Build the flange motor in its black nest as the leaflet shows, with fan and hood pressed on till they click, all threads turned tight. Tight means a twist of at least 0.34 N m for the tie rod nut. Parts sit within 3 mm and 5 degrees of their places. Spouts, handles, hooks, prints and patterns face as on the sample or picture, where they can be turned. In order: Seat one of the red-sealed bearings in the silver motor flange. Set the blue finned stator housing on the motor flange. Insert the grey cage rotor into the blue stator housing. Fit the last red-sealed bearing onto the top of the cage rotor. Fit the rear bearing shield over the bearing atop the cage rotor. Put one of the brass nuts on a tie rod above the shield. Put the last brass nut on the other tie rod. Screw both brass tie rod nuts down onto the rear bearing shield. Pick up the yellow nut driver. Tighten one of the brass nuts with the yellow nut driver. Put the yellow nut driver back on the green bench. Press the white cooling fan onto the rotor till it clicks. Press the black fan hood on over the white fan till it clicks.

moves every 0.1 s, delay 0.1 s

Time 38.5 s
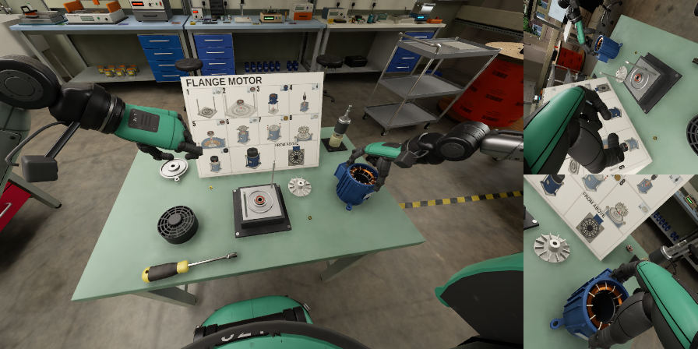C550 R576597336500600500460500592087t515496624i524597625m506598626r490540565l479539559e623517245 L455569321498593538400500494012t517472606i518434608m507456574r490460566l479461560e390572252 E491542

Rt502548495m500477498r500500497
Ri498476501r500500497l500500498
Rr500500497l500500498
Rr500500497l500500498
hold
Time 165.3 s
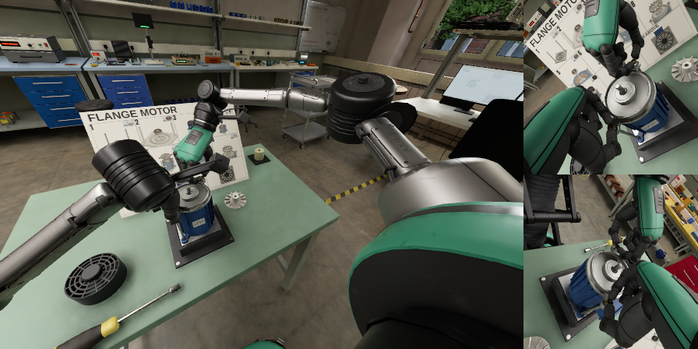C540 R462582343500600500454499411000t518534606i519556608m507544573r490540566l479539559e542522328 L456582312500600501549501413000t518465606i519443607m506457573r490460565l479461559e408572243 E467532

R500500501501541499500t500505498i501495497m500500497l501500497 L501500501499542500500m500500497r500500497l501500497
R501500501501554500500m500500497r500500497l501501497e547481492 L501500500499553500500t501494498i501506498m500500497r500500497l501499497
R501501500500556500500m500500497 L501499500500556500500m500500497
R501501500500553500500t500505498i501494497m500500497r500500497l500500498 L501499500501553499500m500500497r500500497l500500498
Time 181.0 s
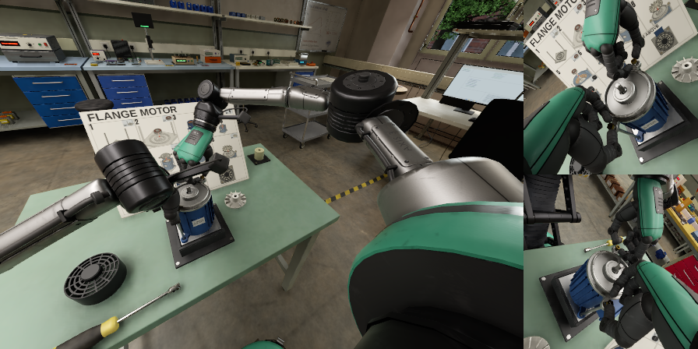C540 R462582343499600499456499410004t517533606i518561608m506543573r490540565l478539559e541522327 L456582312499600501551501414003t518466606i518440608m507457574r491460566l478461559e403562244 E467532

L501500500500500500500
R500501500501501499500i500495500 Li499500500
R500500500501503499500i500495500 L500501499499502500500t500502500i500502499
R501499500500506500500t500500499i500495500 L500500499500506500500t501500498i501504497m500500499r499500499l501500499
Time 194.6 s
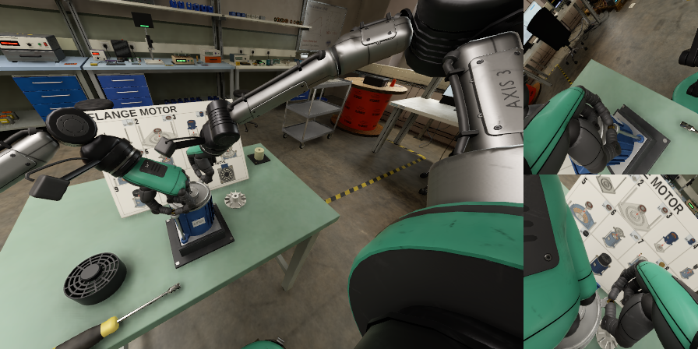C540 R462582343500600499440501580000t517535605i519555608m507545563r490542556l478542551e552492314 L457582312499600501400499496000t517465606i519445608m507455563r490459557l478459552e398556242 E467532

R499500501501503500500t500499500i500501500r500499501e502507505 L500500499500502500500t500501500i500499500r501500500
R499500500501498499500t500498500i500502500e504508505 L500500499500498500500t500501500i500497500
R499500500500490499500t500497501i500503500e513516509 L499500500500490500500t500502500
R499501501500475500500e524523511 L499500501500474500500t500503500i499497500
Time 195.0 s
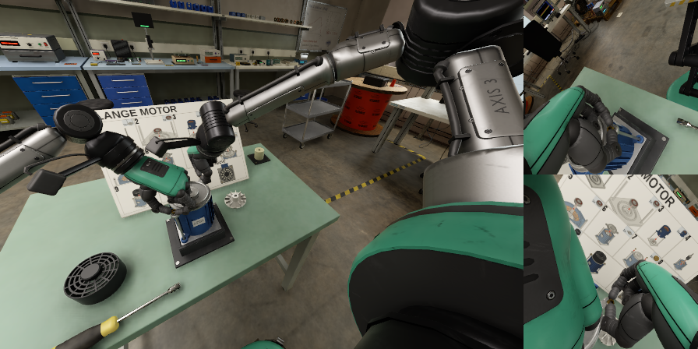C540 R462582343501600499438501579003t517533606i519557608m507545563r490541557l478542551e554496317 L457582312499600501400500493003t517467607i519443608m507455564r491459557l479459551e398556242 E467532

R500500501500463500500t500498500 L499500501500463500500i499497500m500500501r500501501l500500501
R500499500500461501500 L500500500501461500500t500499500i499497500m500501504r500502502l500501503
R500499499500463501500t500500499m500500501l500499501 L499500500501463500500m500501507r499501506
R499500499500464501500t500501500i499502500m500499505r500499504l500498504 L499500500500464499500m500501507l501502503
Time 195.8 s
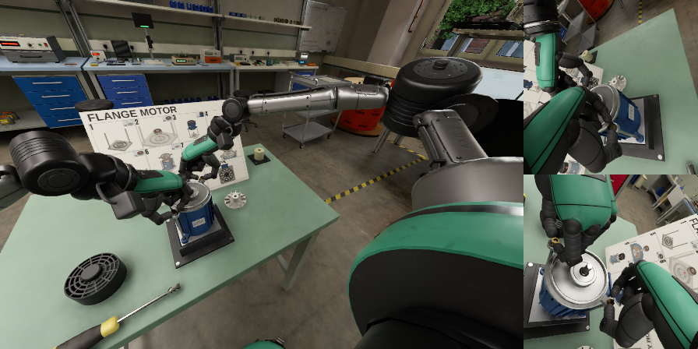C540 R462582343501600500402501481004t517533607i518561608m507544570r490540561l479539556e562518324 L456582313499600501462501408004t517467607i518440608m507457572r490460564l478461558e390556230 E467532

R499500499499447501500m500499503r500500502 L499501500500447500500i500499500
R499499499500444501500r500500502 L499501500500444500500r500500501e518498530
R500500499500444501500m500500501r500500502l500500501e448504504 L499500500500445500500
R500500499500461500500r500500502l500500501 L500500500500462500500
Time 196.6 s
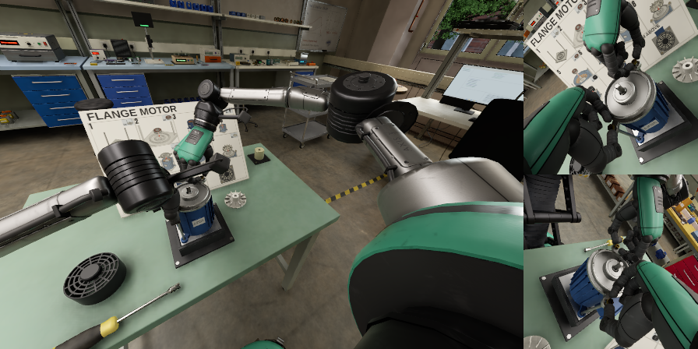C540 R462582343500600499456499410003t517534607i518560607m507543573r490540566l479539559e541522328 L456582312499600501551502414004t517467607i518439608m507457573r490460565l479461559e400555244 E467532

Rt500501500i500500501m499500501 Lt500498499i500501500m499500501r500500501
R500500499501499500500t500505500i500497501 Lt500495500i500505501
R500500499501498500500i500496501 L500500500500499500500i500505500
Rt500499500i500496501 Lt500502500i500505500
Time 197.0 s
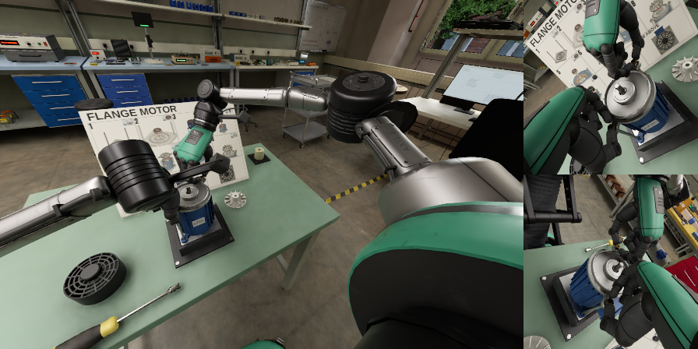C540 R462582343500600500457500410000t517535607i518558608m506543574r490540566l479539559e541522327 L456582312499600501551501414000t517464607i518442608m506457574r490460566l478461560e400555244 E467532

R500501500500501500500i500495500 L500500500500501500500i501506499
R499501500500503500500i500499500 L500500500500502500500t501500499i501502499
R500501500500504500500t501503498i501498499m500500499 L500500499500504500500t501496498i501504497m500500498r500499498l501499498
R500501501500520500500t501506497i501497498m500500497r500500497l500501498 L501500500499520500500t501493497i501506496m501500497r500500497
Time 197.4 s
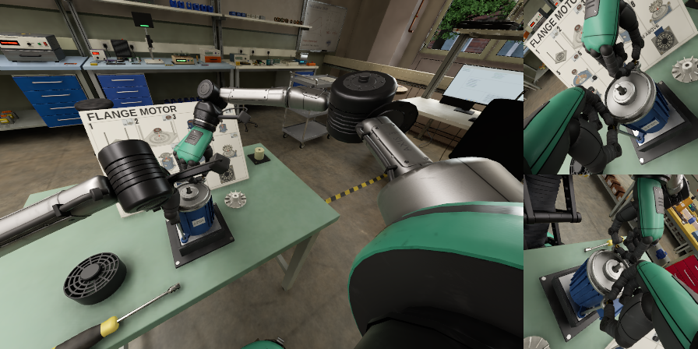C540 R462582342500600500455500411001t517534607i519556608m506543574r490540566l479539559e542522327 L456582312499600501549502413000t518465606i519444608m506457574r490460566l478461559e399555243 E467532

R500501501501542499500t501507497i501496498l501500497 L501500500499541500500l501499497
R501501501501554499500t500507497i500495497m500500497r500500497e546481493 L501500500500554500500t500493497i501507497m500500497r500500497e475497466
R501501501500557500500i501494497m500500497r500500497l501501498 L501500500500557500500m500500497r500500497l500500498
R501501500500554500500t501507497m500500497r500500497l500500498 L501500500500553499500m500500497r500500497l500500498
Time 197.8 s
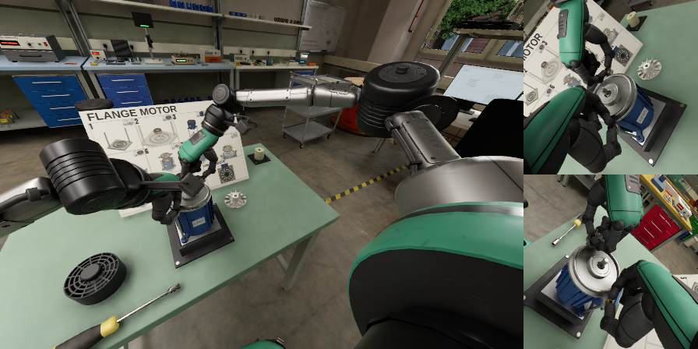C540 R462582343501600500408501460000t517535606i519556608m506543570r490540562l479539556e557515325 L456582313498600500482500402000t517465606i519444608m506457570r490460562l479460556e391554232 E467532

R501501500500550500500m500500497l500500498 L501500500500549499500m500500497r500500497l500500498
R500501500500544500500m500500497r500500497l500500498 L500500500500543499500
R500501499501535500500e484450477 L500500500500535500500m500500497r500499497l500499498
R501501500501528500500m501500497r500501497l500501498 L500500499501528500500
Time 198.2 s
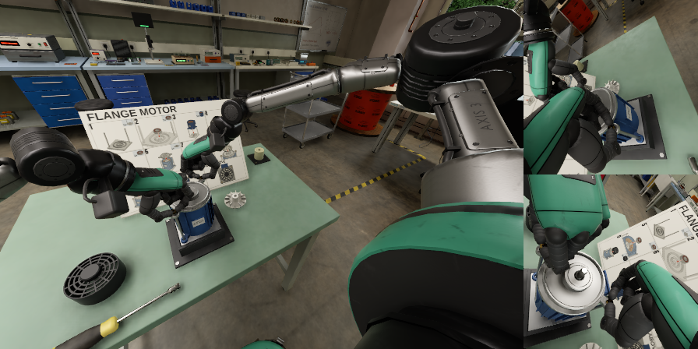C540 R462582343501600499402501522000t517535606i519556608m506543566r490540559l479540554e558499317 L456582313499600501428500431000t517465606i519445608m507457567r490460559l479460554e390555231 E467532

R501501500500525500500e480468481 L500500499501525500500t501493496m500500497r500499498l500499498
R501501500500525499500e490486491 L501500499500525500500t501494497m500499498r500499498l500499498
R501501500501528499500t501506498i501493496m500501498r499501499l500501499e495497498 L501500500499528501500m500499498
R501501500501532499500e494501501 L501500499500531501500t502493496m500499499r499499499
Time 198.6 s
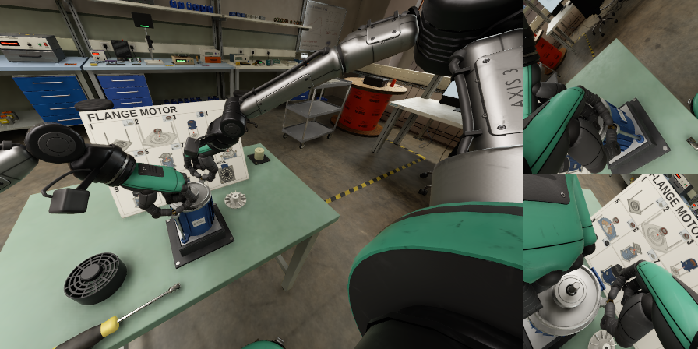C540 R462582343501600499417501556000t518535606i520556608m507544564r490541557l479541552e553490312 L457582313499600501407500463000t517465606i519445608m507456564r490458557l478458551e393555236 E467532

R500501500501534500500e492505505 L501500499500533500500m500499499r499499499
R500500500501528500500t500503499i500496498e493508507 L501500499500528500500t501496498i501504498r500499500
R500500500501515500500t500501500i500499500m500499501r501500500e498508507 Lt500499500i500501500m500500501r501500500
R500501500500503500500t500499500i500501500 Lt500501500i500499500m500501501
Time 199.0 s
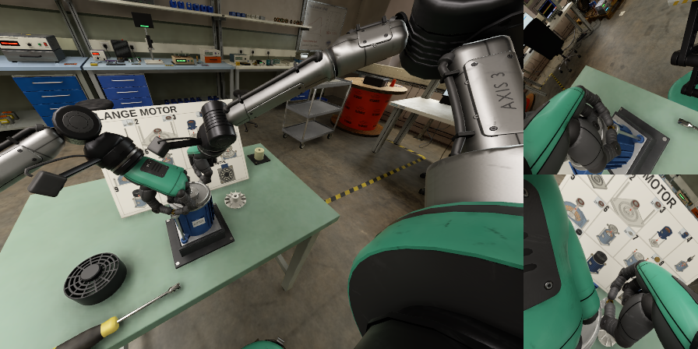C540 R462582343500600499443501582000t517535606i520555608m507544563r490541557l478541552e552493314 L457582312500600501400500498001t517466606i519445608m507455563r490458556l478458551e398555242 E467532

R500501500500498500500t500498500i500502500e505508505 L500500500500498501500t500502500i500498500
R499501500500490500500t500497501i500503500e514517509 L499500500500489500500t500502500i499497500
R499501500500475500500t501498500e524524511 L499500501500474500500t500503500i499497500
R499500500500463500500t500499500i500502500 L499500501500463500500t500501500i499496500m500500501r500501502l500501501
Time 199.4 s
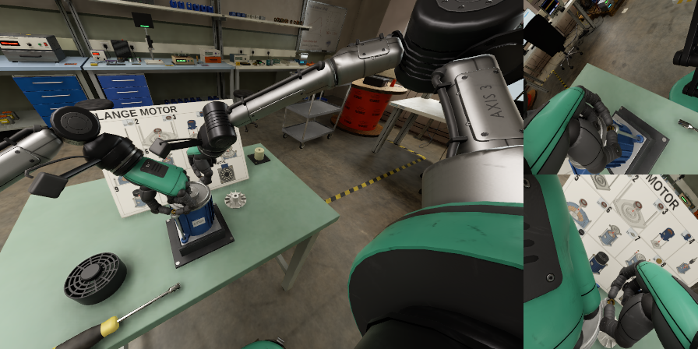C540 R462583343501600499430501571004t518532606i520558608m507543564r491541557l478541552e557499318 L457582312499600501402499481004t517468607i518442608m507456564r491458556l478458551e396555239 E467532

R500498500500461501500i499503500m500500502r499499502l500499502 L500500500501461500500t501499500m500501505r500503503
R500499499500463501500m500500503 L499500499501463500500m500500506r499501506l500502505
R499500499500464501500t500501500m500500505r500499504 L499500500500464499500m500500506l500501503
R499500500500462500500m500500506r500500504l500500502 L499500501500463499500m500500506r500500503l501502504
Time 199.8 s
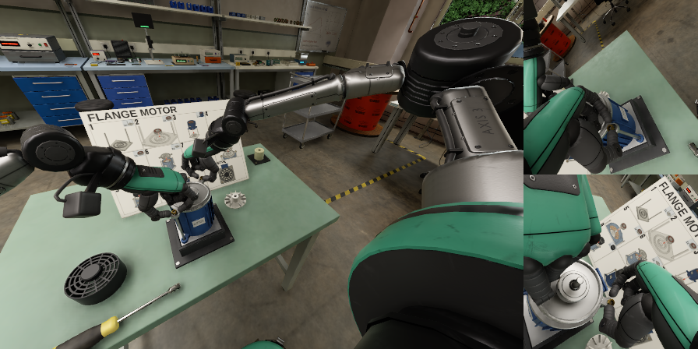C540 R462582343500600500403500524005t518532606i519561608m507543567r490540559l478540553e564509321 L456583313499600501427500432004t518467607i518439608m507456570r490460562l478460555e390555231 E467532

R500500500500460500500m500500506r500499503 L499500500500461500500m500501503r500500502l501501503
R500500499499458501500r500500502 L499500500500459500500m500500502r500500502e499494501
R500500499499453501500r500500502l500500502e478520511 L499501500500453500500i500499500r500500502
R499500499500447501500r500500502 L499501500500448500500r500500502l500500501
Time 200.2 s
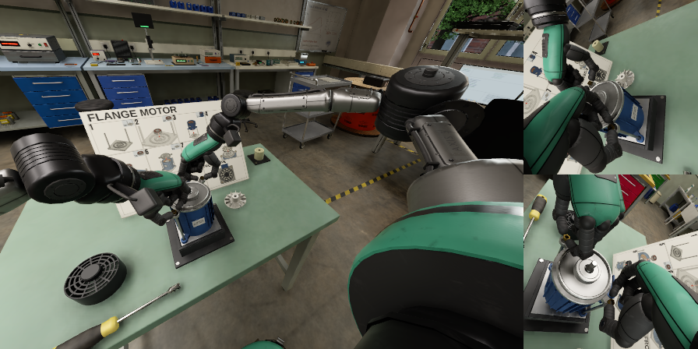C540 R462582343501600500407500464004t518533606i519561608m507543573r490540563l478540555e560520326 L456582313499600501479501402004t518467607i518440607m507457573r490460564l479461558e390553231 E467532

R499499499500444501500m499500501r500500502e455511508 L499501500500444500500l500500501
R500500499500444500500t500501500i500498500m499500502r500500503l501499503e446503504 L500500500500444500500t500499500i500500501m500500501r500500501l500500502
R500500499500460500500t500505500i500496500 L500500499500461500500t500495500i500504501
R500501499500482500500i500496500 L501500499500482501500
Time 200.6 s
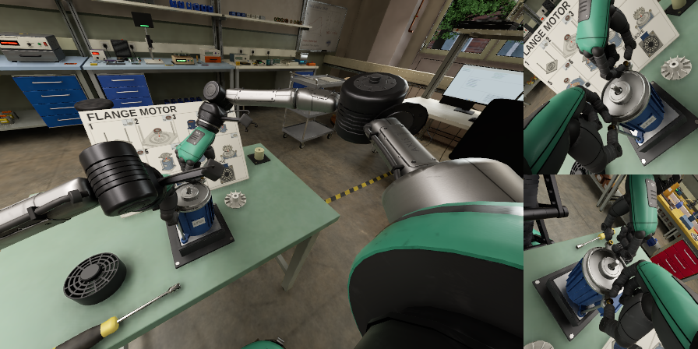C540 R462582343499600500454499411002t518534606i519559607m506543574r490540566l479540559e542522327 L456582312500600501548501412002t518466607i518441608m507457574r490460566l479461559e398553242 E467532

Ri500496500 Lt499500500i501505500
R501500499501501499500t500497500i500496501 L500500500499501500500
R500501499500502499500t500500499i500499499m500500499r500500499 L500500500499503500500t500499498i500503498l500499499
R500501500500504499500t501503498i501498498m500500497r500500498l500500498 L500500500500504500500t501495497i500504497m500500498r500499498l501499498
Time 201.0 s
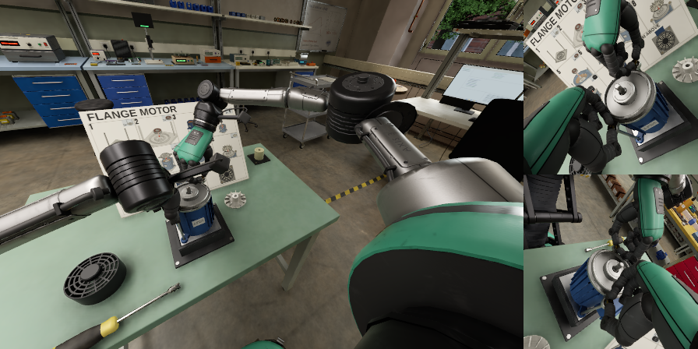C540 R462582343500600499456499410000t517534606i519556608m506543574r490540566l479539559e541522327 L456582312499600501551501414000t517466607i519444608m507457574r490460566l479461560e399553244 E467532

R500501501501521500500r500500497 L501500500500520500500t501493496i501506496m500500497r500500497l501500497
R500501501501542499500t501505498i501497499m500500497r500500497l500500497e539487497 L501500500500542500500t501494497m500500497l501500497
R501501500500554499500i500496499m500500497r500500497 L500500500500554500500t501493497i501506497m500500497r500500497
R501501500500556500500m501500497r500500497l501501498 L501500500500557500500m500500497r500500497l500500498
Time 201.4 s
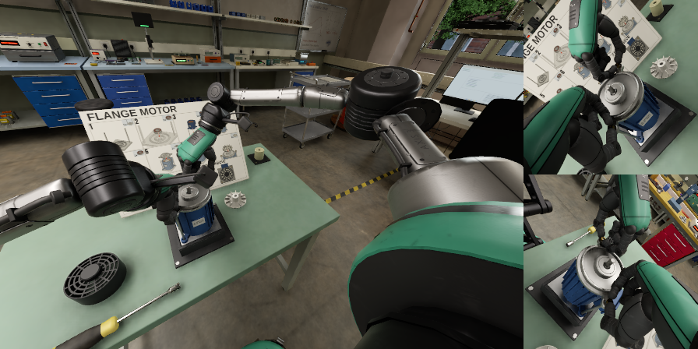C540 R462582343501600500418501443000t518535606i519556607m506543570r490540563l479539556e554518326 L456582312499600501503501400000t518465606i519444607m507457571r491460562l479461556e392553235 E467532

R501501500501553500500t501505498i500495498m501500497r500500497l501501498 L501500500500553500500m500500497l500500498e488497481
R500501500501549500500m500500497l500501498e513461483 L501500500500549500500m500500497r500500497l500500498
R500501500500544500500t501506498i501494497m500500497r500501498l500500498 L501500500500543499500
R500501500500535500500 L501500500500535499500m500500497r500499497l500499498
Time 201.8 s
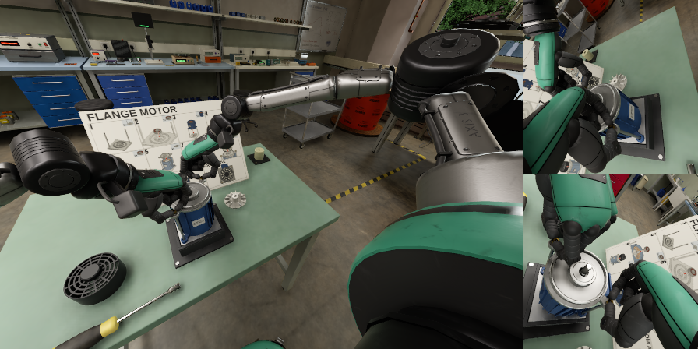C540 R462582343500600499401500510000t518535606i519556608m506543567r490540560l479541554e560503319 L456583313499600501437500423000t517465606i519444608m507457567r491460559l479461554e389552230 E467532

R500501500501528500500t501507497m500501497r500501498l500501498 L501500499500528500500
R501501500501525499500e478467480 L501500499500525500500
R501501500501524499500r499501498l500501498e488485490 L501500499500524500500m500499498r499499499l500499499
R501502500500527499500e495497498 L501500499500527500500
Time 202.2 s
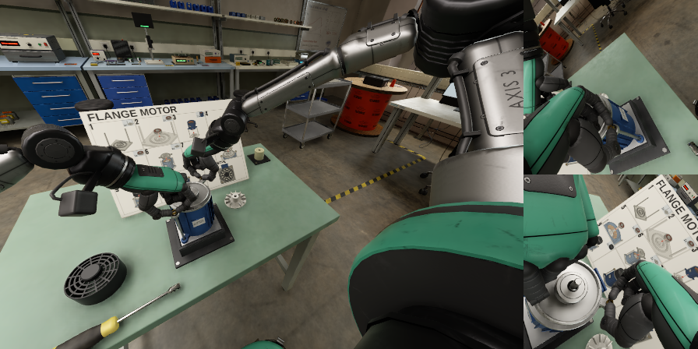C540 R462582343500600499411501547000t517535606i519556608m507544564r490541558l478541552e554490312 L457582313500600501412500452000t517465606i519444608m507456565r490459557l479459552e392553234 E467532

R501502500500531499500e494501502 L501500499500531501500
R501501500501534499500i501494496m500501499r500501499e492505505 L501500499500533501500t502493496m500499499r500499499l500499499
R500501501502529500500t501504499i501496498e492508507 L501500499500529500500t501496498i501504498
R500501501501516500500t500501500i500499500m500499500r500500501e498509507 Lt500499500i500501500m500500501r500501500l500501500
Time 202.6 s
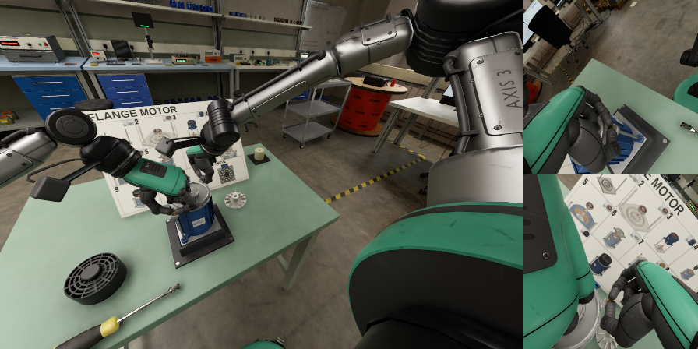C540 R462582343500600499437501577000t518535605i519556608m506545563r490542557l478542551e552491313 L457583312500600501400500490000t517465606i519444608m507455563r490458556l478458551e396553240 E467532

R500501500501504499500t500499500i500501500m500499501r500499501 Lt500501500i500499500m500501501r500501501l500501501
R499501500501498499500t500498500i500502500e503508505 L500500500500498501500t500501500i500498500
R499501500500491500500t500497501i500503500e512516509 L499500500500491501500t500502500i499497500
R500500501499477500500t500498500e524523511 L499500501500476501500t500502500i499497500
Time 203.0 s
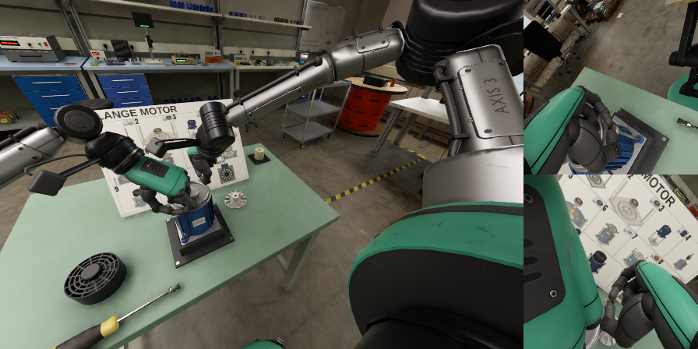C540 R462582343500600500441500581002t517534605i519557608m507544564r490541557l478542551e553494315 L457582312500600501400500496002t517466607i519443607m507456564r490459557l478459552e398553242 E467532

R500499501500464500500 L499500501500464500500i499497500m500500501r500500501
R500499500500460500500i499502500m500500503r500500502l500499502 L500500500501461500500t501499500i500497500m500501505r500501503l501502503
R499500499500462501500t500501501m500500506r500500504l500499503 L499500499501463500500m500500506r500501506
R499500499500464501500t500501501m500499507r500499503l501497504 L499499500500464499500i500499500m499500506l501501505
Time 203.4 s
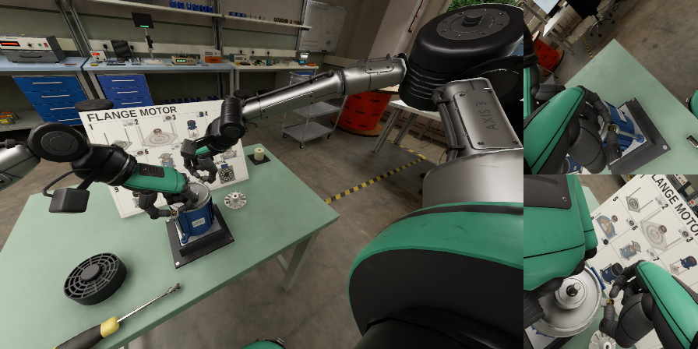C540 R462582343501600499407501538005t517532606i518560608m507544567r490541559l478541553e563505320 L456583313499600501417500444004t517467607i518439608m507457568r490460560l478461554e391553233 E467532

R500500500500463501500m500500506r500500502l501499505 L499499501500463499500m499500505
R500500500500460501500m500499503r500500502 L499500500500461500500r500500502l500500503
R500500500500458501500m500500502r500500502 L500501500500459500500r500500502
R500500499500454500500r500500502l500500502e478520511 L499501500500454500500m500500501
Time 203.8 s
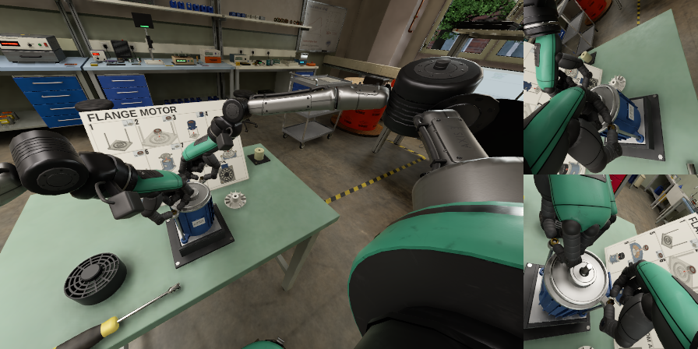C540 R462583343500600500402500483004t517533606i518561608m507543572r490541562l479539557e563518324 L456583313499600501460500408003t518467607i518440607m506457573r490460564l478461558e389552230 E467532

R499500499500448500500m500501501r500500502 L499501500500448500500
R499499499500444501500m500501501r500500502e456510508 L499501500500444500500i499499502
R500500499499443501500r500500502l500500501e446502504 L499501500500444500500
R500501498499459500500 L500500500500459500500i499498502
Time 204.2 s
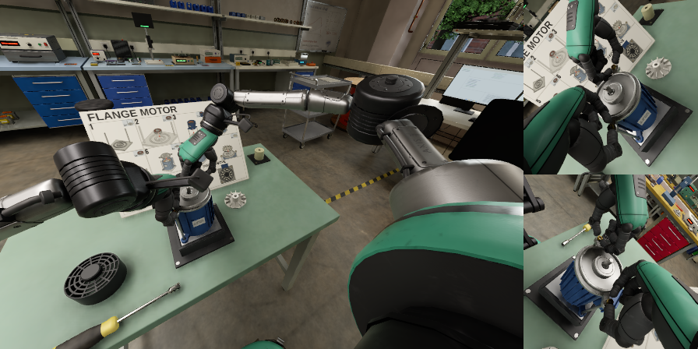C540 R462582343499600500442499418004t517533606i518560607m507544573r490541565l479539559e546522328 L456582312500600501536501407003t518467607i518440608m506457573r490460565l478461559e396551240 E467532

R499501498500482500500 L500500499500481501500
Ri500502501
R501500499
Li500500499
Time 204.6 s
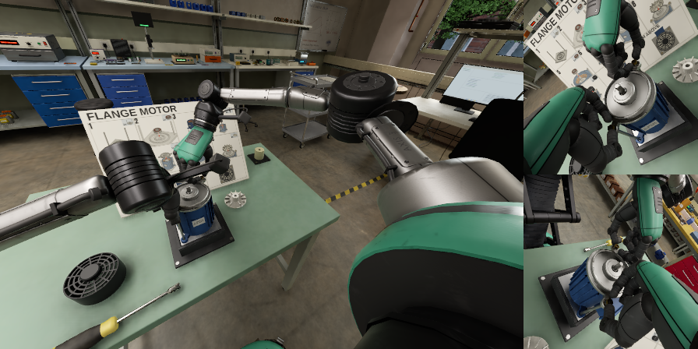C540 R462582343499600499456499410003t517533606i518559607m507544573r490541565l478539559e541522327 L456582312499600501551501414004t518467607i518439609m506457573r490460565l478461559e398551244 E467532

Ri499503501
R501500500501499499500t500504500i500498501m500500501 Lt500496500i501505500m500500501r500500501l501500501
R501500500501498499500t500505500i500496501 L501501499500499500500i501505500
R500500500501498499500 L501501499499498500500i501505500
Rt500498500i500495500 L501501500499499500500t500502499i501506499
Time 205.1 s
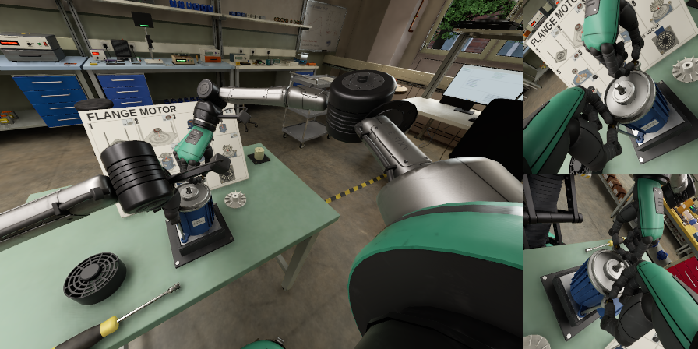C540 R462582343500600500458500409000t517536607i518557608m507544574r490541565l478539559e540522327 L456582312499600501552501415000t518464607i519442608m506457574r490460566l479461559e399552244 E467532

R499501500500501500500t500499499i500499499 L501501500500501500500t500501498i500503498
R500501500500502500500t501502498i501497498m500500499l501500499 L501502499500503500500t500497497i500504497m500500498r500499498l500500498
R500501500500509500500t501504498m500500497r500500498l501500497 L501502499499510500500t501494497i501506496m500500497r500500497l500500497e493497493
R500501501501529500500t501504498i501497498r500500497 L501501500499529500500m500500497l501500497
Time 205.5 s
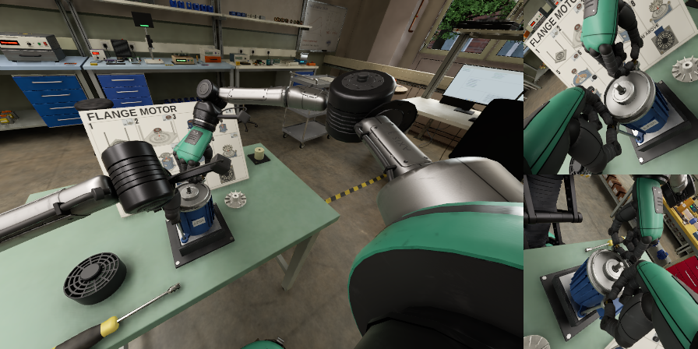C540 R462582343500600500453500412000t518535606i519556608m507544573r490541565l479539558e542522327 L456582312499600501547501412000t518465605i519444607m506457572r490460564l479461558e398551243 E467532

R501501501501548500500i500497499m500500497 L501501500499548500500t500494498i501507497m500500497r500500497l501500497
R501501501500556500500t500504499m500500497r500500497l500501498 L501502500499556500500m500500497r500500497
R501501501500556500500m500500497r500501498e537474488 L502502500499556500500t500493497m500500497l500500498e483500473
R500501500500552500500i501496498r500501498l500501498 L502502500499553499500m500500497r500500497l500500498
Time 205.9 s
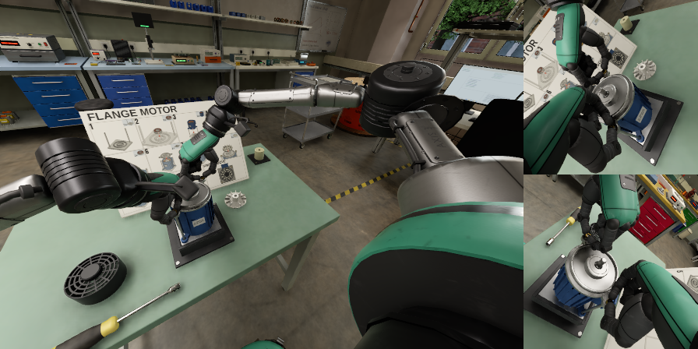C540 R462582344501600500406501466000t518535606i519556608m507544569r490541561l479540555e558514324 L456582313498600500476500403000t517465606i519444607m506457569r490460561l479461555e389551232 E467532

R500501500500548500500m500500498r500501498 L501502499500549499500
R500501500500540500500 L501502499500541499500t501493496m500500497r500499497l500499498
R500501500501532500500t501505499i501495498m500500497r500501498l500500499 L501502499500532499500
R500501500501527500500e476458477 L501502499500527499500
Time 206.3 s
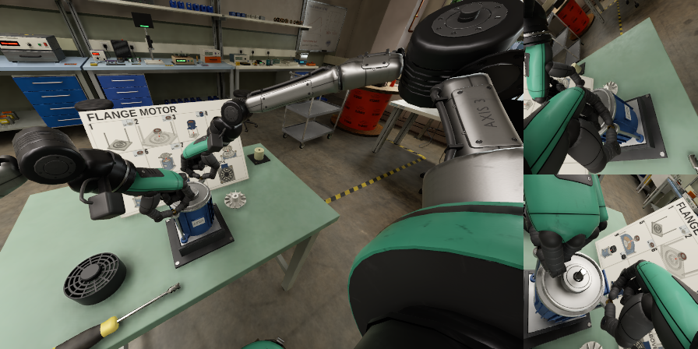C540 R462582344501600500403501524000t517535606i519556608m507544567r490542559l479541554e557497316 L456583312499600501426500433000t517465606i519444608m506457565r491459558l479460553e389552231 E467532

R501501500501525500500e482473484 L501502499500525500500m500499498r499499499l500499499
R501502500500526499500e491489493 L501502499499526500500
R501502500500529499500e494498499 L502501499499529500500
R500502500501532500500t501506497i501494496m500501499r499500499l500501499e493503503 L502501499500532500500m500499499r500499499l500499499
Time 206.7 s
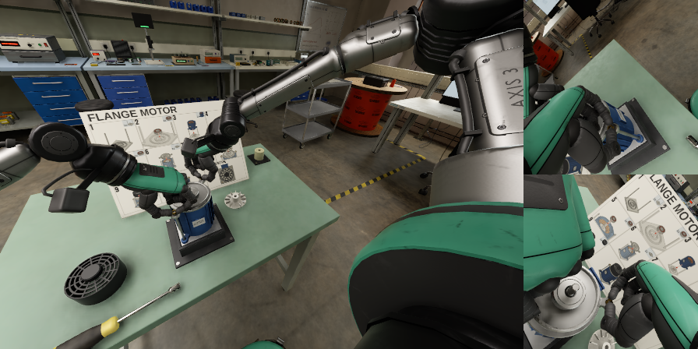C540 R462582344501600499419501559000t517535606i519556608m507544565r490542559l479541554e553490312 L457583312499600501406499465000t517465606i519444608m506456563r490459557l478459552e393553236 E467532

R500501500501533500500t501506498e492506506 L501501499500534500500t502493497
R499501500501524500500t500503499i500498499r500500499e494508507 L501501499500524500500t501497499i501502499
Rt500500501i500501500m500499501r501500501l500499501 Lt500500499i500499500m500501501r500501501l500501501
R499501500500501500500t500499500e503508505 L501501499500501500500t500501500
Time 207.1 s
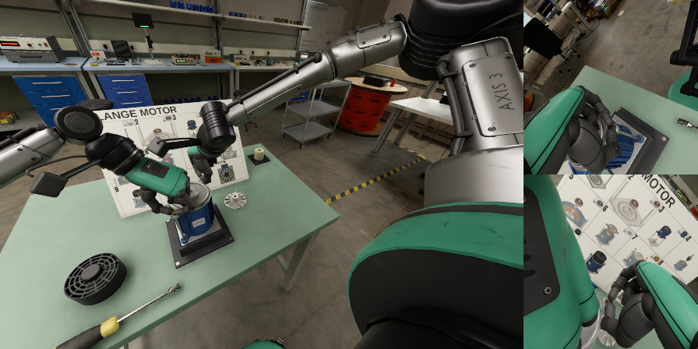C540 R462582343500600500442500582000t517535606i519556608m507545565r490542558l478541553e551493314 L457583312499600501400499497001t517466606i519445607m506455563r490458556l478459551e397552242 E467532

R499501501500497500500t501498500i500502500e507511507 L501501500500498500500t500502500i499497500
R499501501500485500500t501497501i500503500e517521511 L500501501500486500500t500503500i499497500
R499500500500470500500t501497500e525523510 L500500501500471500500t500502500
R500501500500462500500 L499500500500462500500i500499500
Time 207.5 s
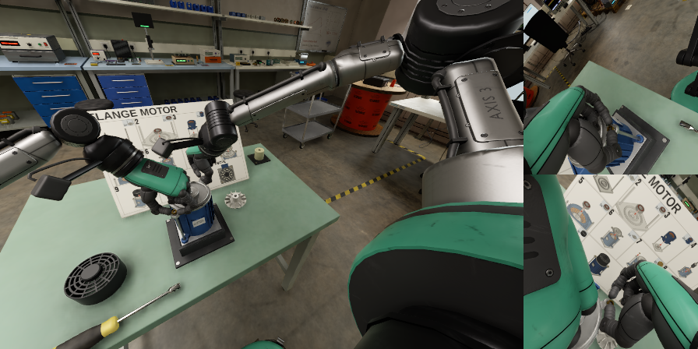C540 R462582343501600499426501567004t517532606i519559608m507544565r491542559l478540554e558500318 L457583312499600501403499476005t517468606i518441608m506456564r490459557l478459552e394553238 E467532

R499499499500461500500 L499499500500461500500t500499500i500498500m500500504r500500502l501500502
R499499499500463501500t500501500i499502500m500500504r500499503l500500502 L499500499500463500500m500500506r500502503
R500499500500464501500t500502501m500500506r500498503l500500503 L499500500501464500500m500500506r500501505l501502503e490492486
R500500501500462500500m500500506r499498504 L499501501500462500500m500500504r500500504l501502503
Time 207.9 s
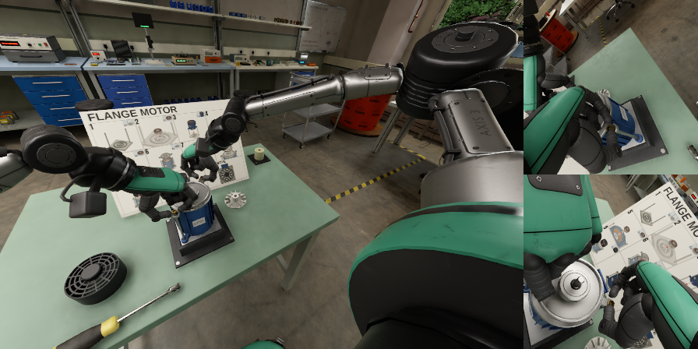C540 R462582343500600500403500526005t518532606i519560608m507543568r491542560l478540555e563507320 L457583312499600501425499434004t517468606i518440607m506456568r490460560l478460554e390552232 E467532

R500500500499458500500m499500505r499498503 L499501501500459500500i499499501
R500501499499454501500r500500502l500500502 L498502500500455500500i499498501
R500500499500450501500r500500502e473516510 L499502500500450500500l500499501
R499500499500446501500m500500501 L499502500500445500500
